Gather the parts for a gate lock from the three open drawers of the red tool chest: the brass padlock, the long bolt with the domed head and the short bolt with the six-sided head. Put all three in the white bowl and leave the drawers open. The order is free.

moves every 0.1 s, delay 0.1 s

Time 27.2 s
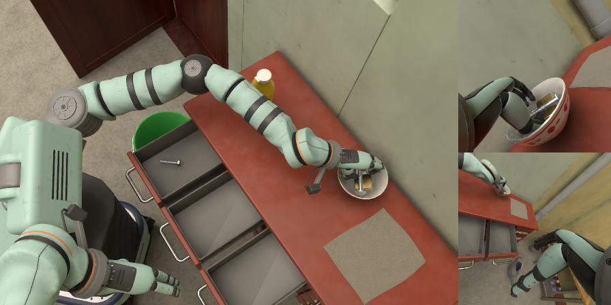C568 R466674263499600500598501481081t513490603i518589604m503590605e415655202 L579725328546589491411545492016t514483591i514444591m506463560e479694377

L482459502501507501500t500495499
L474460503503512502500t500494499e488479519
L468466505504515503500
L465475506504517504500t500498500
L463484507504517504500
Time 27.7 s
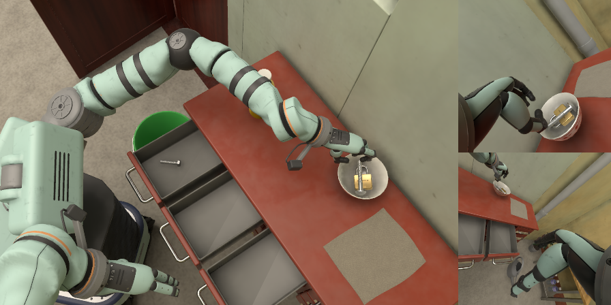C568 R465674263500600501598501481081t513490603i518589604m503590605e416656203 L567706330541590487410542511011t514478590i514444591m506463562e473684387

L460494507504517505500
L459502507505518505500
L458507506505518505500
L458510506504518505500
L457511507504518505500
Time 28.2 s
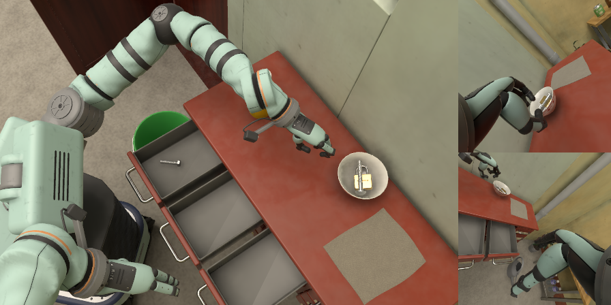C568 R465673263500600500598501481081t513490603i518589604m503590605e416655203 L545706333530594484417534544011t514477590i514444591m506463562e464683404

L457512507504518505500e482502520
L457512506504518505500
L457512506504518505500
L457513506505518505500
L457512506505517505500
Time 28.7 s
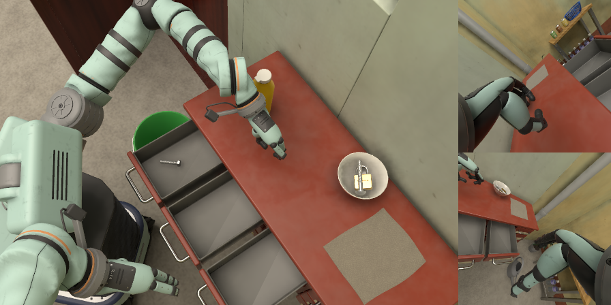C568 R465673263500600500598501481081t513490603i518589604m503590605e416655202 L521714337517597484434524571011t514477590i514444591m506463562e452685416

L457512506504517505500
L457512506504518505500
L458512506505518505500
L457512505505518505500
L457512505505518505500
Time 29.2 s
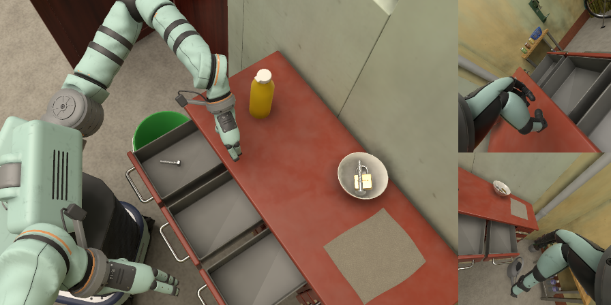C568 R465673263500600500598501481081t513490603i518589604m503590605e416655202 L497721341506599489460513591011t514477590i514444591m506463562e442688424

L457512505505518505500
L457512506504518505500
L457512506504517505500
L457512505505517505500
L458512505505518505500
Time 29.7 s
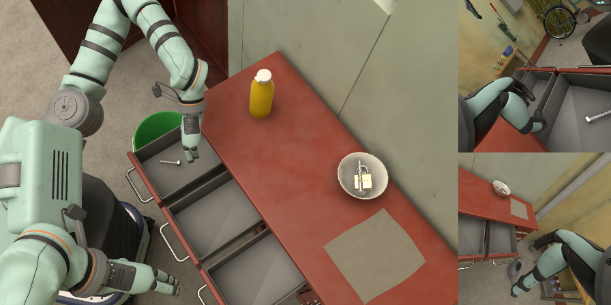C568 R465673263500600500598501481081t513490603i518589604m503590605e416655202 L473728345496600497491503600011t514477590i514444591m506463562e433689428

L461510505504516505500
L467508504504513504500
L477506503503509503500
L490502501501505502500
hold
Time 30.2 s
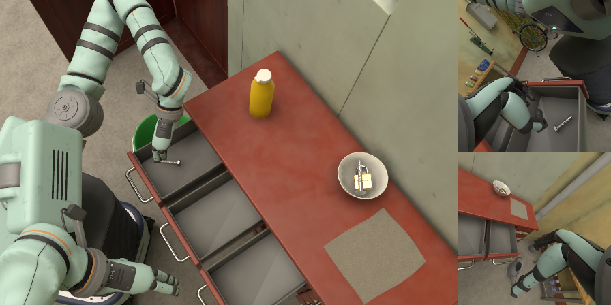C568 R465673263500600500598501481081t513490603i518589604m503590605e416655202 L457734347491599505515497599011t514477590i514444591m506463562e429689430

hold
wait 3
L498499499
L498499498
hold
hold
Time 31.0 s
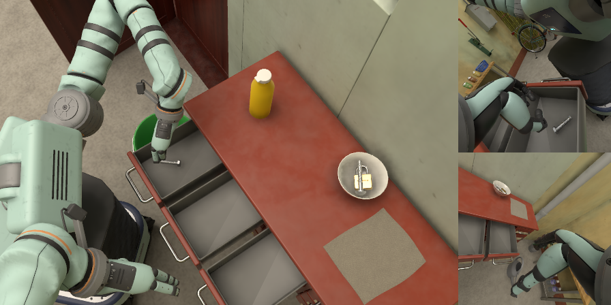C568 R465673263500600500598501481081t513490603i518589604m503590605e416655202 L457734347490599505516497599011t514477590i514444591m506463562e429689430

hold
L499511501t500504500i500496500
L499524502
L499533503500501500500
L500538503
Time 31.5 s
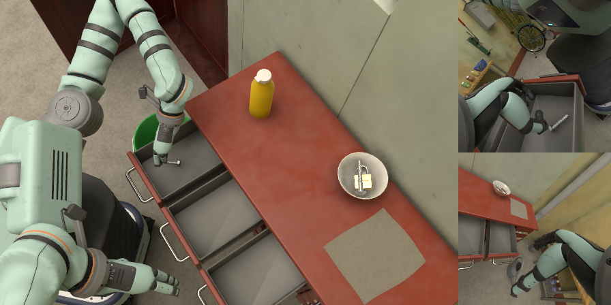C568 R465673263500600500598501481081t513490603i518589604m503590605e416655202 L457741348490599505516497599015t514480590i514441591m506463562e430689430

L501537503501501499500
L503532503
L504525503
L503519503
L502515502
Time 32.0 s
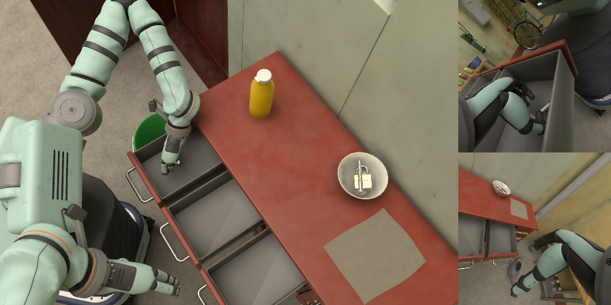C568 R466673263500600500598501481081t513490603i518589604m503590605e416655202 L458760349490599505518496598017t514481590i514440591m506463562e434692429

L501511501
L500505500
hold
hold
Lt500498500i500503500
Lt500496500i500505500
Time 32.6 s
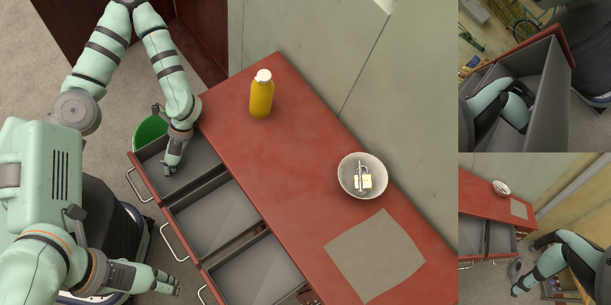C568 R465673263500600500598501481081t513490603i518589604m503590605e416655203 L459765350491599505517496598017t514481590i514440591m506463562e436693429

hold
Lt500496500i500505500
Li501505500
Li501505500
Lt501498500i501505500
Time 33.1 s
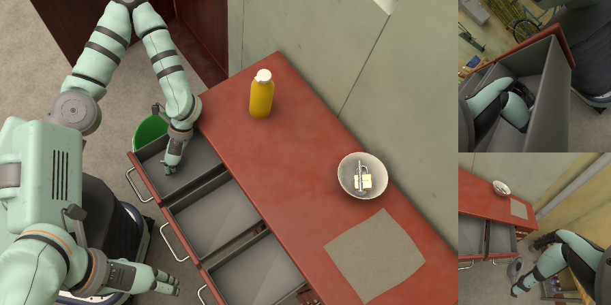C568 R466673263500600500598501481081t513490603i518589604m503590605e416655202 L459764350491599505517496598008t514476590i515447592m506463562e436693429

Lt500497500i500505500
Li500505500
Lt500497500i500505500
Lt500497500i500505500
Lt500500499i500501499
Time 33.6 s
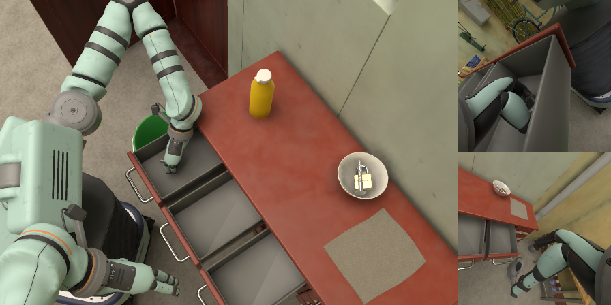C568 R465673263500600500598501481081t513490603i518589604m503590605e416655203 L459764350491599506517496598002t514473590i515454592m506463562e436693429

L499499500t501497498i501503497m500500499
Lt501494496i501506495m500500497
L498497499t501493497
L497489498t501493498i501507497m500500497
L496480497m500500497
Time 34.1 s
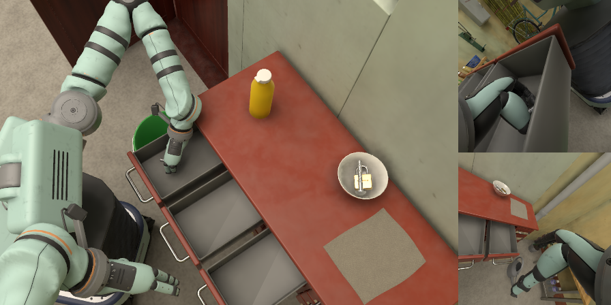C568 R466674263499600500598501481081t513490603i518589604m503590605e416655202 L459764350490599506517496598001t515472589i516455591m506463559e436693429

L494470496t501493498
L493462496t501492497i502508496m500500497
L495457497
L498455498
L499458499m500500498
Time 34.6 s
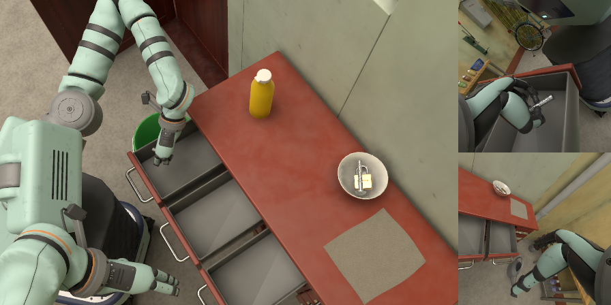C568 R465673263500600500598501481081t513490603i518589604m503590605e416655203 L456745348491599506517496598000t514472590i520456592m506463555e430690430

L499465500
L499479500
Lt503492496m500499498
hold
hold
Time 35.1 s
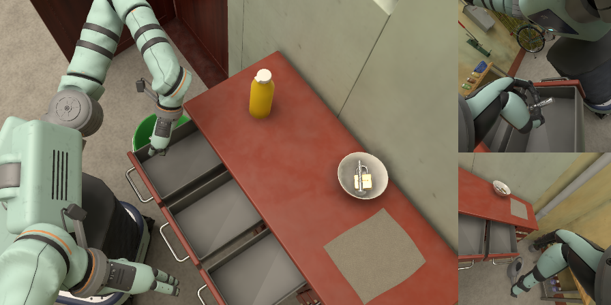C568 R466674263500600500598501481081t513490603i518589604m503590605e416655203 L456733348491599506517496598000t514472590i521456592m506462553e428688430

L511495498498495499500
L523492496497490498500
L529492495497486497500t504491496i497508495
L533491494496484496500
L535489494496483496500
